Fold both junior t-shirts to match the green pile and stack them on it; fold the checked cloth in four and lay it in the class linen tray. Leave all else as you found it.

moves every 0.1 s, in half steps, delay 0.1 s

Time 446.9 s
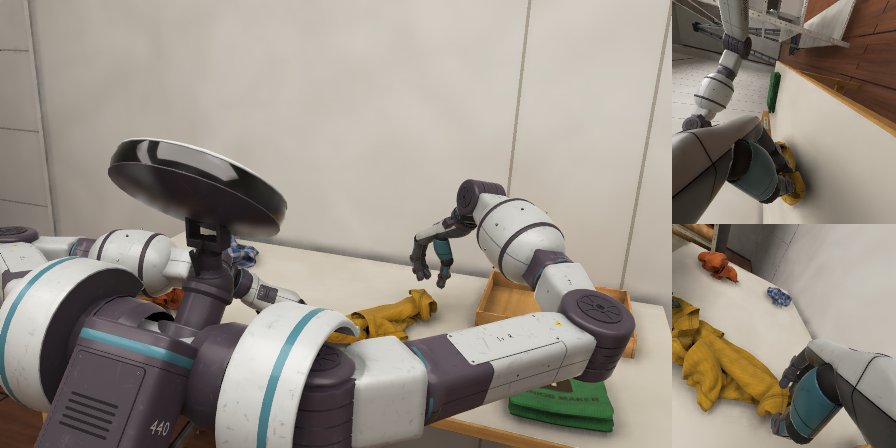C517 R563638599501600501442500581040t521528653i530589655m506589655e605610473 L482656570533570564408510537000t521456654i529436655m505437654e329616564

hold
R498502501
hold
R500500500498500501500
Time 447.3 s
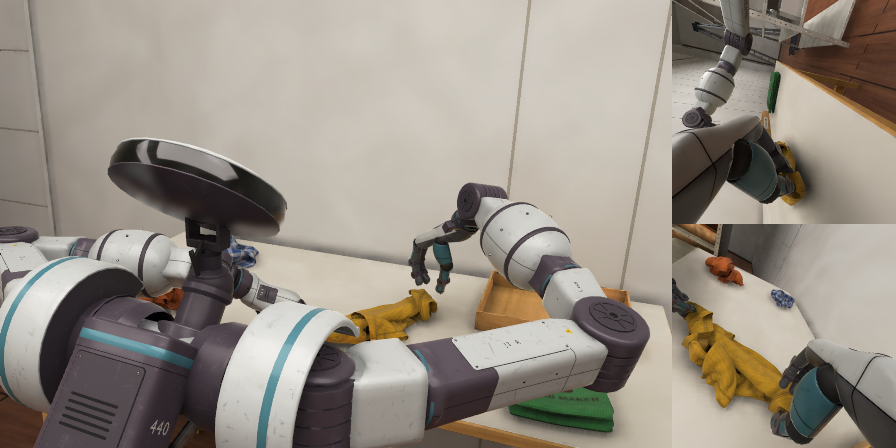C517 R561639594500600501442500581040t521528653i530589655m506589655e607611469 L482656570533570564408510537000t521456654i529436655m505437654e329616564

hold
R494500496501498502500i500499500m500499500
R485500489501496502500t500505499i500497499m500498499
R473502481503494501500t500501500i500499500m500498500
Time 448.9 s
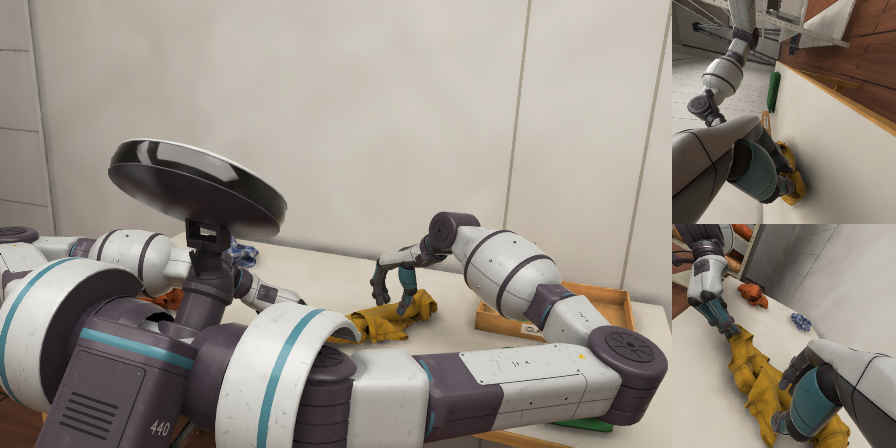C517 R536647579491599509431487571036t521530653i530586655m506586655e610619459 L482656570533570564408510537000t521456654i529436655m505437654e329616564

R480546493502500506500
R488548496501500504500e500518489
R495548498e501514491
R497540499e500514494
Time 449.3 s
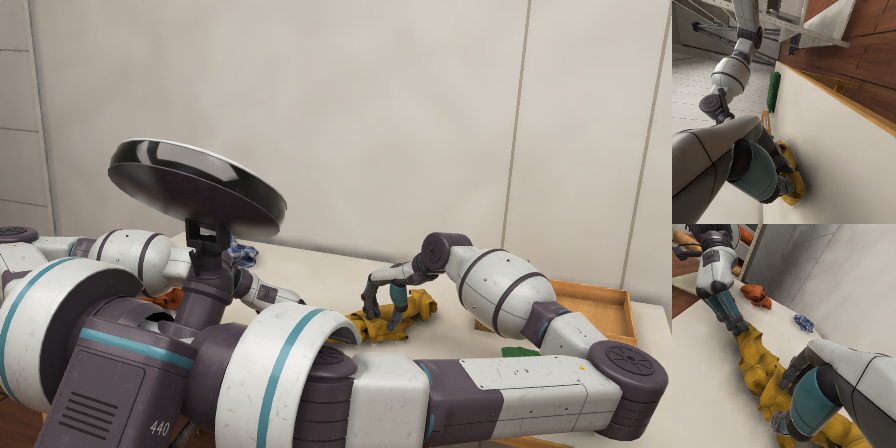C517 R531656578488599511432483571036t521530653i530586655m506586655e610624457 L482656570533570564408510537000t521456654i529436655m505437654e329616564

R500534500e500514496
R501520502
hold
hold
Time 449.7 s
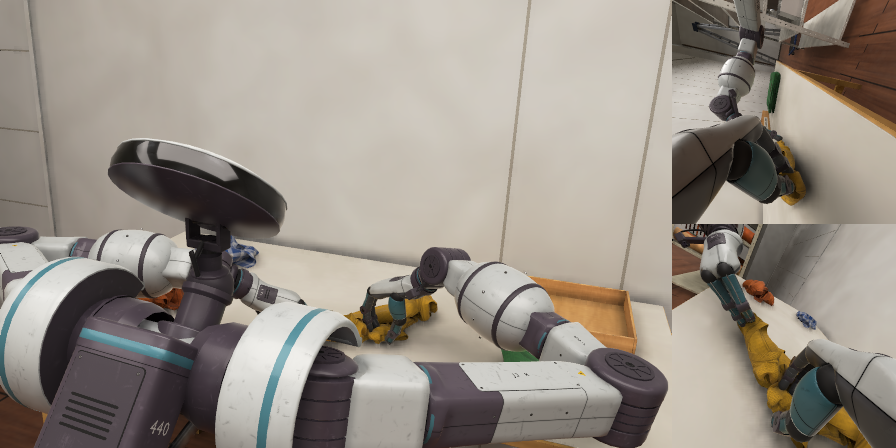C517 R531664578487599511432483571036t521530653i530586655m506586655e610626456 L482656570533570564408510537000t521456654i529436655m505437654e329616564

hold
hold
Ri501501500
Rm501500499
R498500501
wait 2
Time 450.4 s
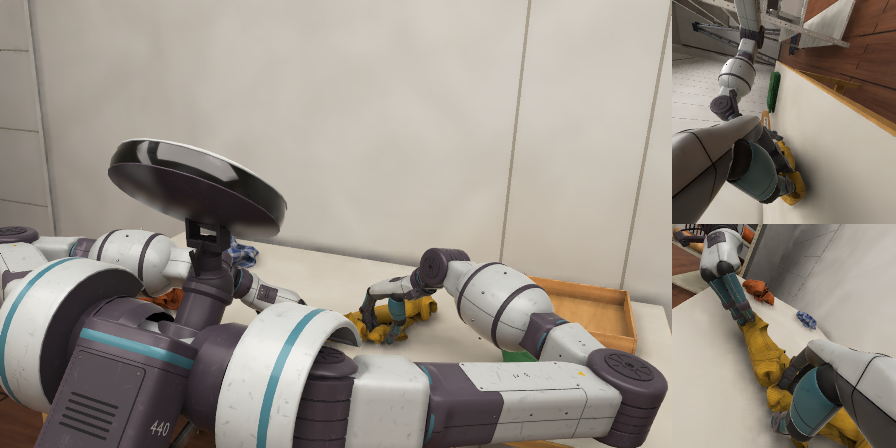C517 R531664578487599512432483571036t521529653i530587655m506586654e610626456 L482656570533570564408510537000t521456654i529436655m505437654e329616564

Rm499500501
Ri499500500
Rt500502500i499498500
Rt500505500i500495500m500496500
Rt500505500i500495500m500495500
Rt500505500i500495500m500495500
Rt500504500i500495500m500495500
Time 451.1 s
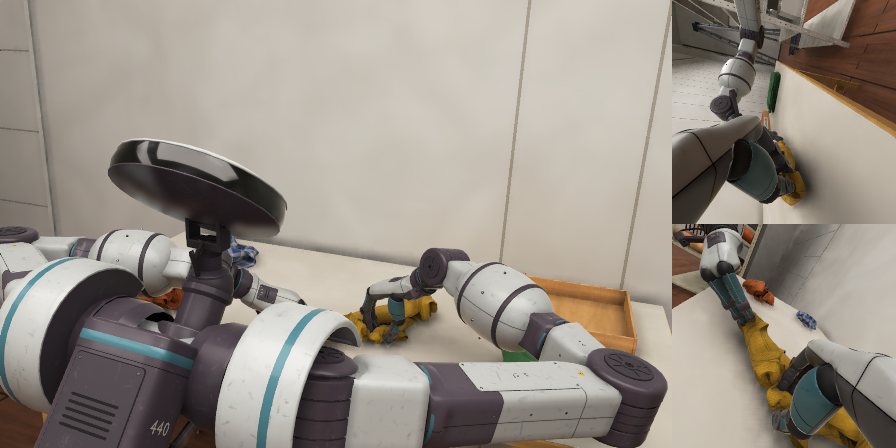C517 R531664578487599512432483571029t521533653i530583655m506583655e610626456 L482656570533570564408510537000t521456654i529436655m505437654e329616564

Rt500504500i500495500m500494500
Rt500504500i500494500m500494500
Rt500504500i500494500m500494500
Rt500504500i500494500m500494500
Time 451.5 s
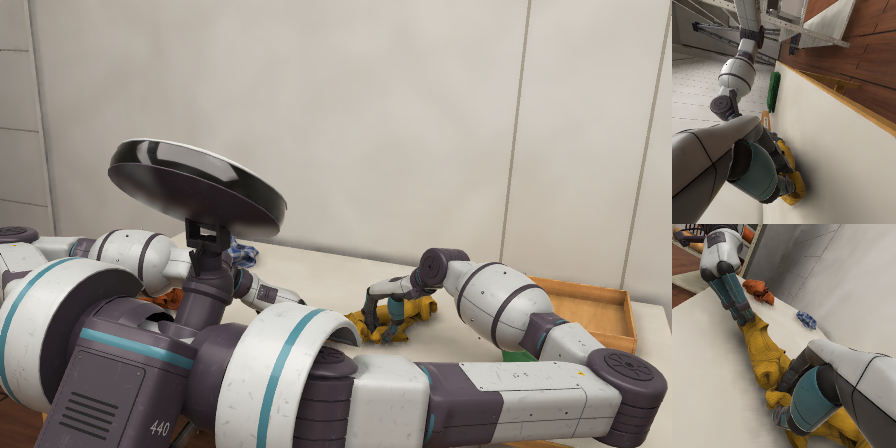C517 R531664578487599512432483571018t521538653i530577655m506577655e610626456 L482656570533570564408510537000t521456654i529436655m505437654e329616564

Rt500505500i500494500m500494500
Rt500505500i500494500m500494500
Rt500505500i500493500m500494500
Rt500505499i500493499m500494499
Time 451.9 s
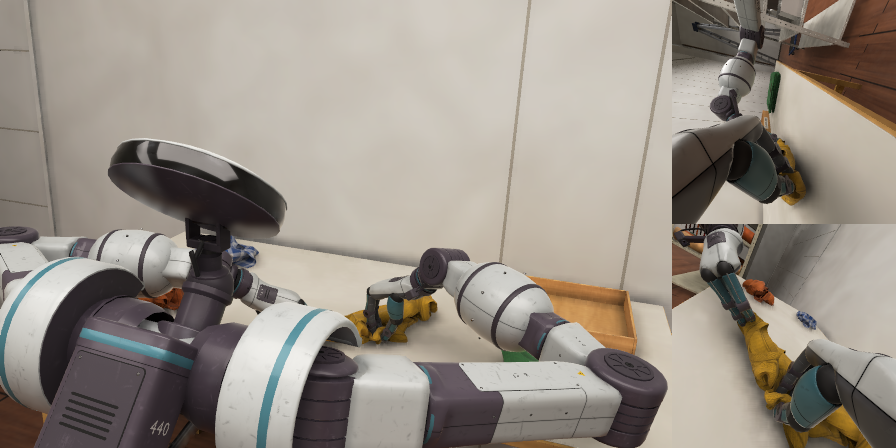C517 R531664578487599512431483571007t522543653i530570655m506570655e610626456 L482656570533570564408510537000t521456654i529436655m505437654e329616564

Rt500506500i500492499m500493499
Rm500493499
Rt500506498i500494498m500497499
Rt501516495i499488496m501494497
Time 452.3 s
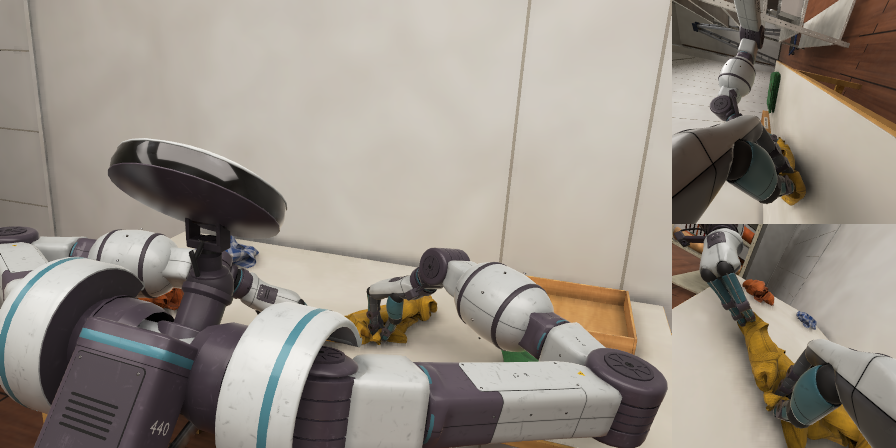C517 R531664578487599512431483571001t522544655i530566656m505564655e610626456 L482656570533570564408510537000t521456654i529436655m505437654e329616564

Rt502524492i499484494m501492496
Rt502526492i499485494m501491496
R499502503
hold
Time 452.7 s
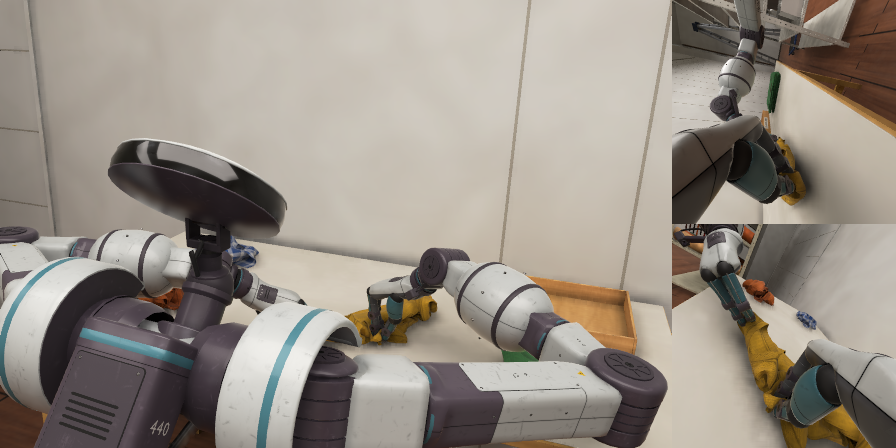C517 R531664578488599512431483571000t521544654i531563655m506562655e610626456 L482656570533570564408510537000t521456654i529436655m505437654e329616564

hold
R500500500
R498500501
hold
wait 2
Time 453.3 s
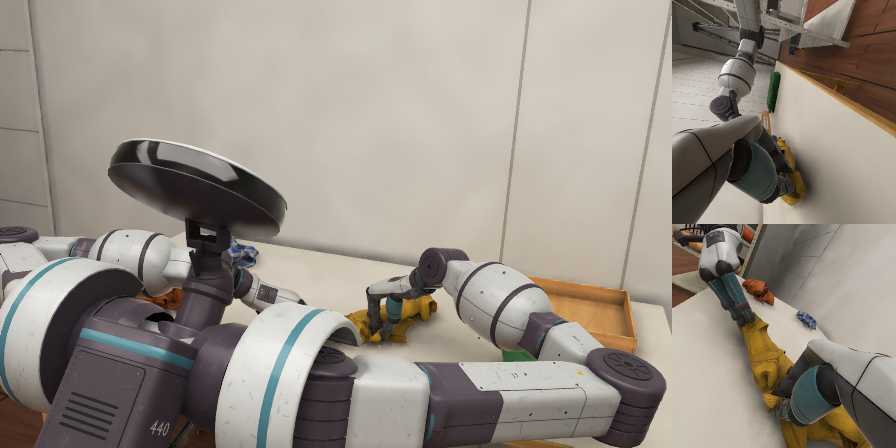C517 R530664578488599512431483571000t521545654i531564655m506562655e610626457 L482656570533570564408510537000t521456654i529436655m505437654e329616564

hold
hold
R499502503
hold
hold
R500500500
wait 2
R501492497501500497500 L500492504496498501500
R504480494500500496500 L500482511493498503500
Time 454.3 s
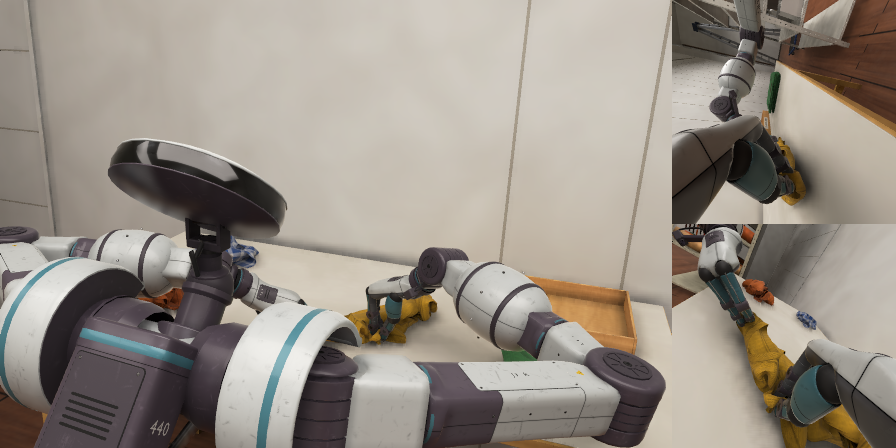C517 R530664579488599511431483571000t521545654i531564655m506562655e610626457 L482656570533570564408510537000t521456654i529436655m505437654e329616564

R505466491500500494500 L500470517491498506500
R506456489501500491500 L500460522488496507500
R506444487500502489500 L502450527484494509500
R508436488500502489500e503458501 L502442532484492509500
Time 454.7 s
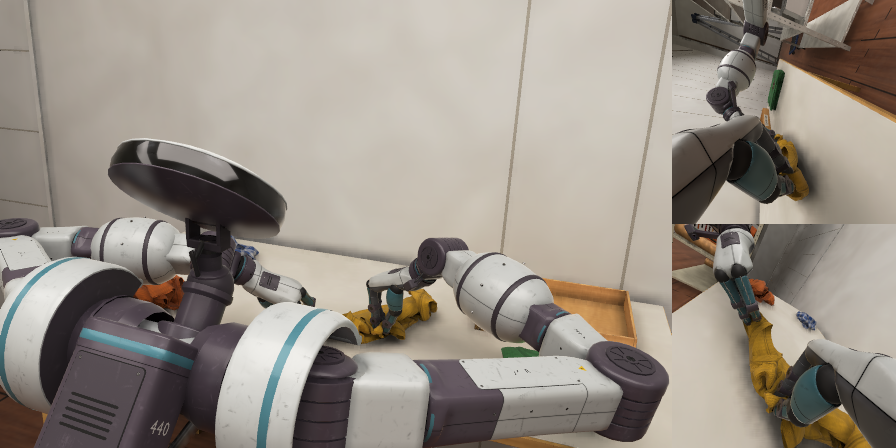C517 R531657577492599512431486571000t521545654i531564655m506562655e611623456 L482650573529575559407509535000t521456654i529436655m505437654e330611565

R507432491502500488500e501456504 L503438533488494507500
R508428493502500488500e500460506 L503436533491494506500
R507428497500500489500e500464511 L502438536496492506500
R507428501501500491500e499462513 L502438538498492505500e519464505
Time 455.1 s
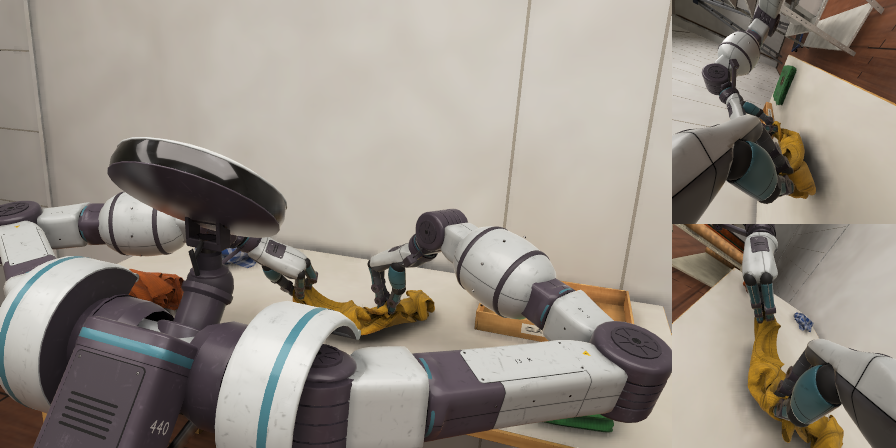C517 R534642575501599513430491571000t521545654i531564655m506562655e611614457 L482638580523582553405507529000t521456654i529436655m505437654e333602567

R509430505501502491500 L504438537498494505500
R510428509503502490500 L504434537498494505500
R511428511503500490500 L505436539498494505500
R512428513501500491500 L505436539500494504500
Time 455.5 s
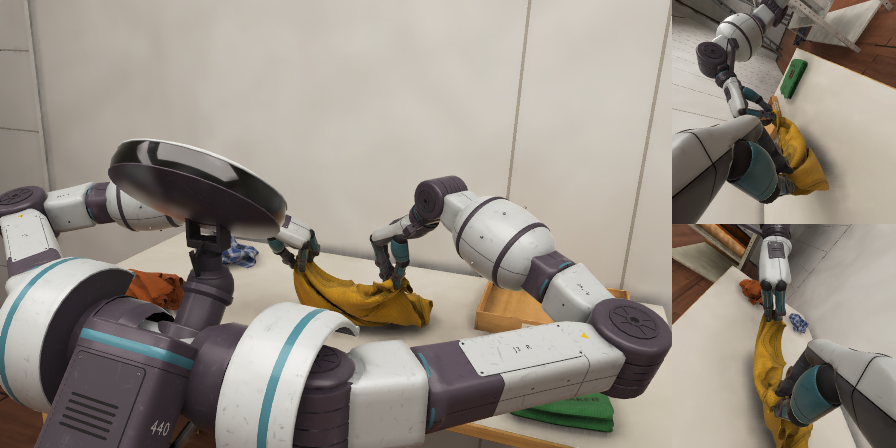C517 R536627576508599515430495572000t521545654i531564655m506562655e610607460 L482624588517584552403504524000t521456654i529436655m505437654e337595569

R512428514501502491500e489458522 L505438539500492504500e521468504
R510428515503502492500e489456520 L505438539e526466505
R510430515503500492500e487460522 L504434537501494502500e524468506
R511432517501500493500e488466524 L506436536499494503500e527470508
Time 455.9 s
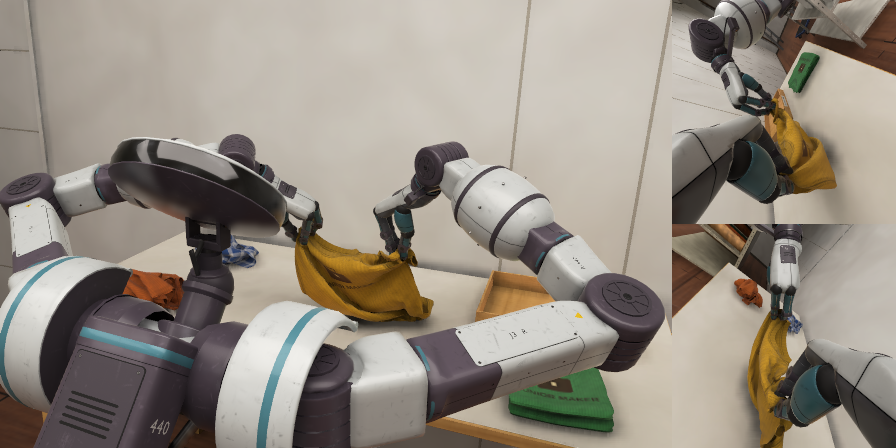C517 R539611579514598516431498572000t521545654i531564655m506562655e608598465 L483610597512585552402501520000t521456654i529436655m505437654e342589570

R509432518502500495500e486464523 L506436536499494503500e524470506
R509434516504500494500 L505436535501494502500e526474507
R509434516504500494500 L505434533e526472505
R507432517 L506432530502496499500e527470504
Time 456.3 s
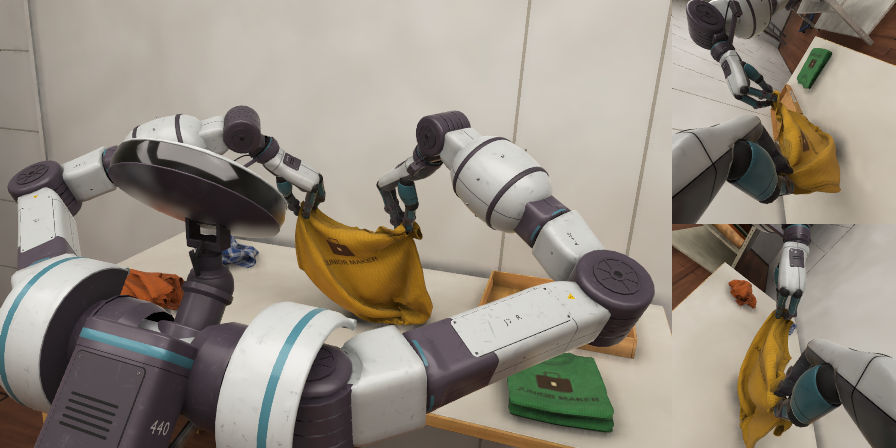C517 R541596583518597518430500572000t521545654i531564655m506562655e605591470 L484596605508585552401500516000t521456654i529436655m505437654e348583572

R507436517503502497500 L506434530502496499500e525472503
R507436519505502496500 L506434530502496499500e527470502
R508438520505500496500 L505434528500496500500e526466500
R508438520503500497500 L505432528
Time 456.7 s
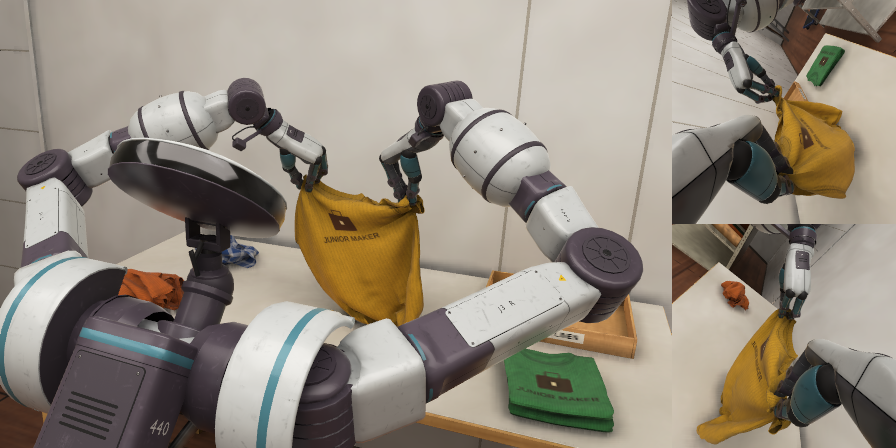C517 R543582587520596520431499572000t521545654i531564655m506562655e602583474 L485582612508585552401500514000t521456654i529436655m505437654e354576573

R508438520503500497500 L507432527502496499500
R508440520503500497500 L505434528e537480507
R511440522503500497500 L504432526503496501500e543488511
R511440522503500497500 L506432526500496500500e544484508
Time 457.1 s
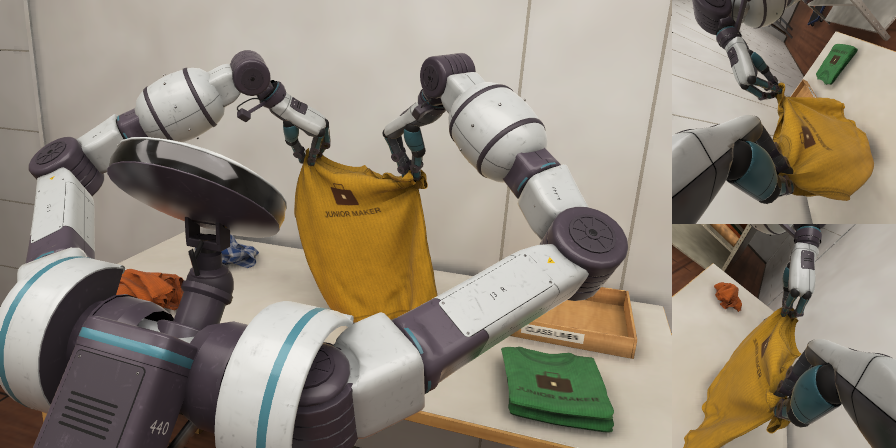C517 R545568591522595522431499572000t521545654i531564655m506562655e597576480 L486567618506585552401500512000t521456654i529436655m505437654e361571574

R511442522503500497500 L506432526500496500500e539470500
R508446520503500497500 L506434521503496501500
R507452519 L505442517503496501500e537478500
R506462515 L504454516e537494507
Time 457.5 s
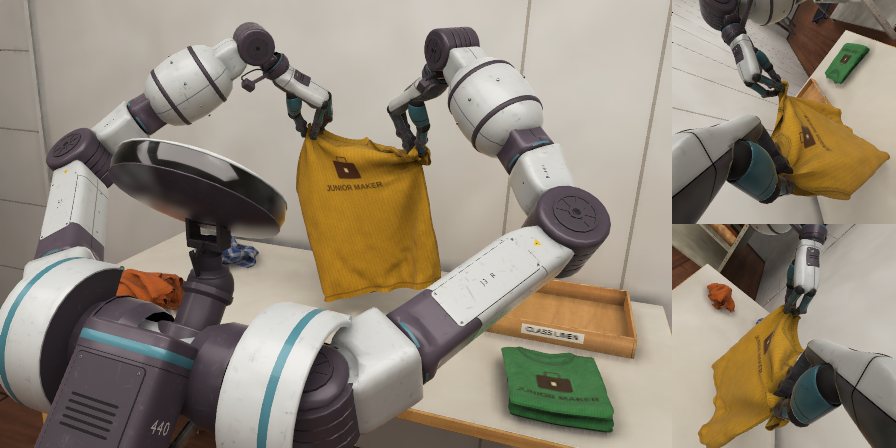C517 R547556596523594524430499572000t521545654i531564655m506562655e591569485 L487552623505585552400500509000t521456654i529436655m505437654e370565574

R505472513501500497500 L503466514502498499500e526498505
R504480509 L502476510
R501490504
L500496500
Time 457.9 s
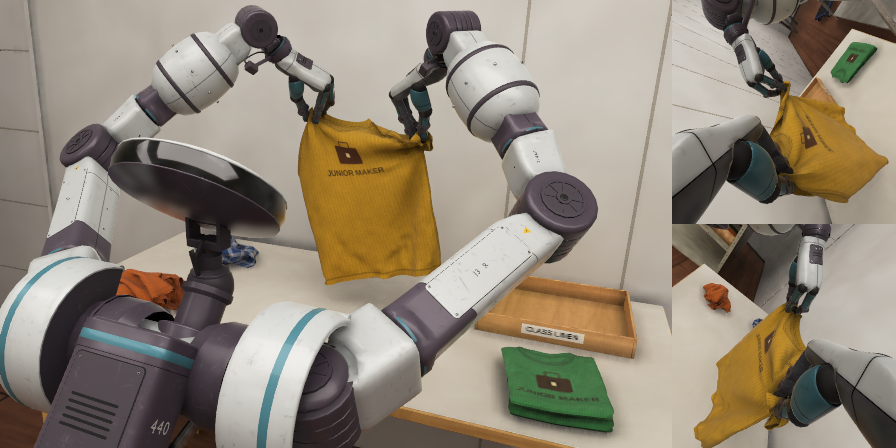C517 R548549599524594524430500572000t521545654i531564655m506562655e587565488 L488544626504585553400500508000t521456654i529436655m505437654e376564575

hold
hold
L500500500
hold
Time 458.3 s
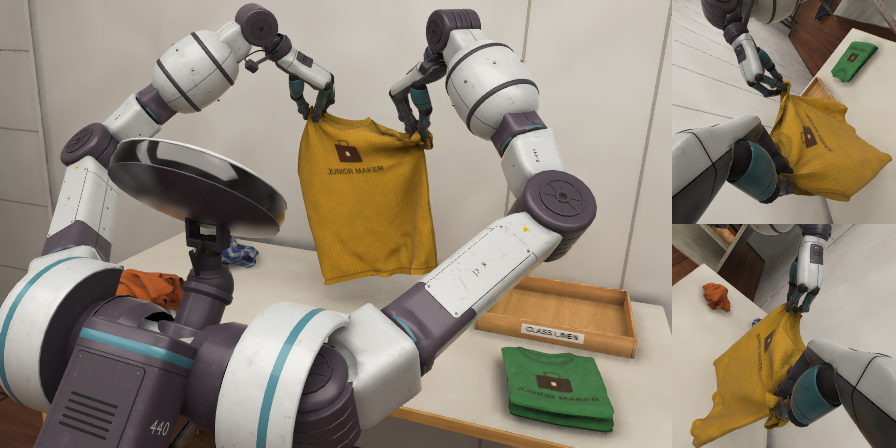C517 R548549599525594524430500572000t521545654i531564655m506562655e587565488 L488544626504585553400500508000t521456654i529436655m505437654e376563575

hold
hold
hold
hold
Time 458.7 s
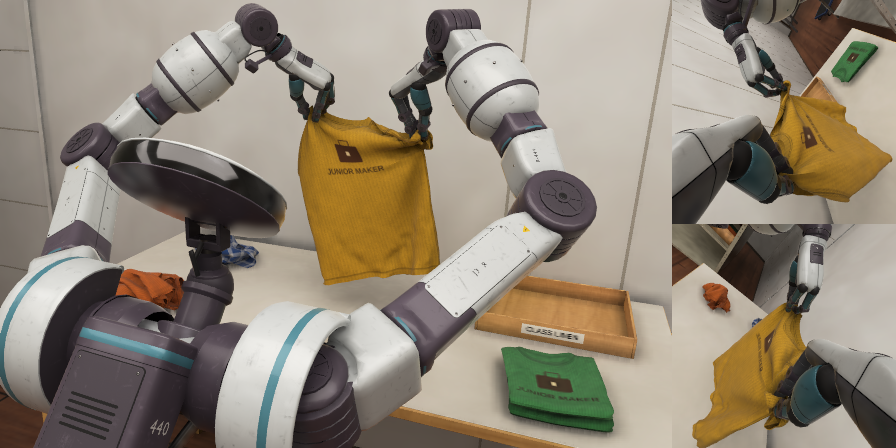C517 R548549599525594524430500572000t521545654i531564655m506562655e587565488 L488544626504585553400500508000t521456654i529436655m505437654e376563575

hold
hold
hold
hold
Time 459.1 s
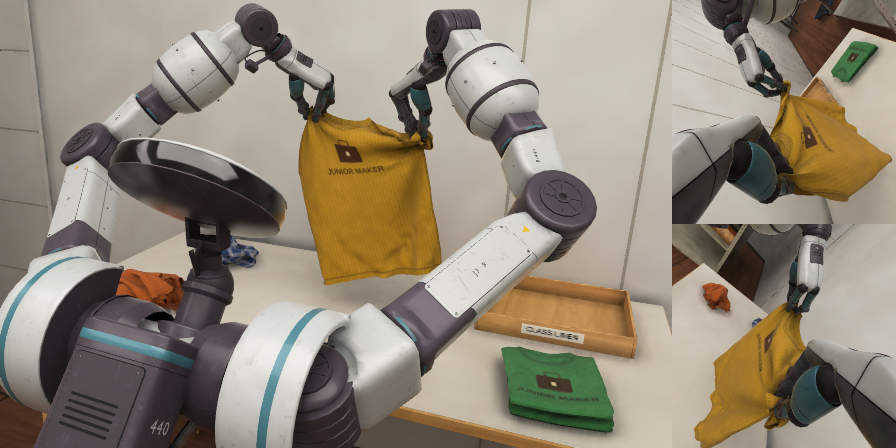C517 R548549599525594524430500572000t521545654i531564655m506562655e587565488 L488544626504585553400500508000t521456654i529436655m505437654e376563575

hold
hold
hold
hold
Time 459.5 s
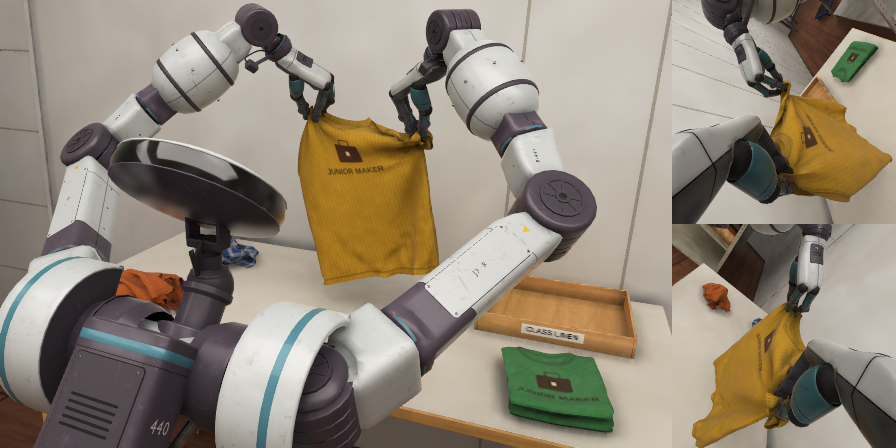C517 R548549599525594524430500572000t521545654i531564655m506562655e587565488 L488544626504585553400500508000t521456654i529436655m505437654e376563575

hold
hold
hold
hold
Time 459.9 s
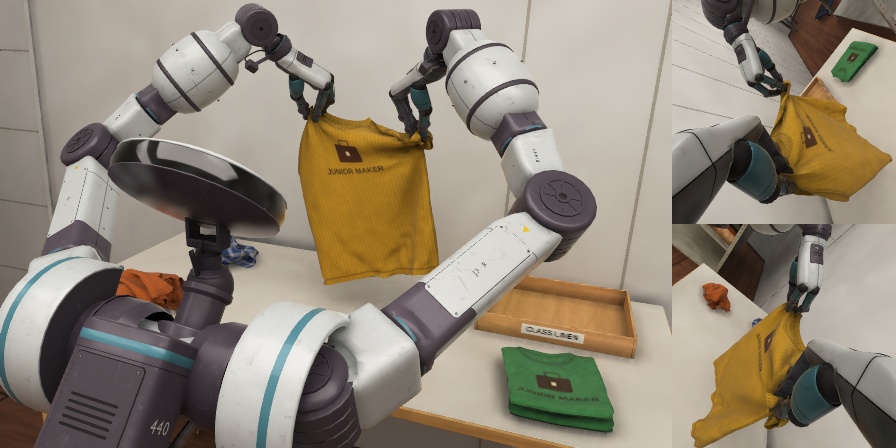C517 R548549599525594524430500572000t521545654i531564655m506562655e587565488 L488544626504585553400500508000t521456654i529436655m505437654e376563575

hold
hold
hold
hold
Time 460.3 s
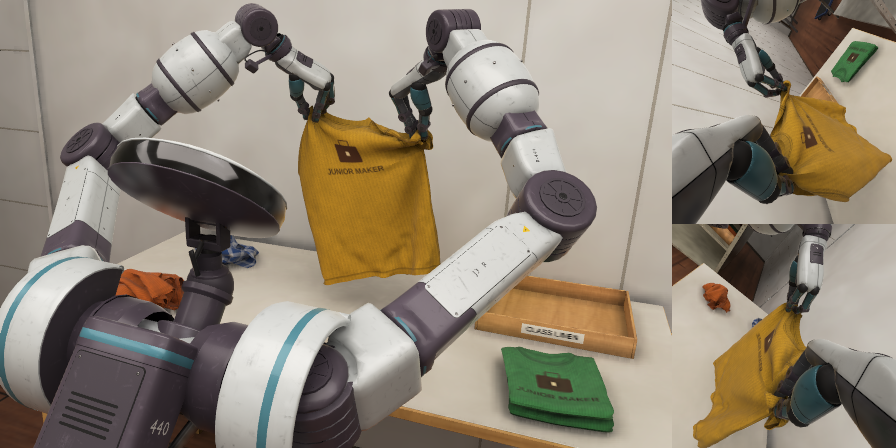C517 R548549599525594524430500572000t521545654i531564655m506562655e587565488 L488544626504585553400500508000t521456654i529436655m505437654e376563575

hold
R511504511502502499500 L508500510
R520508524504502500500 L518502523501500497500
R532516537508502499500 L530508537503500497500
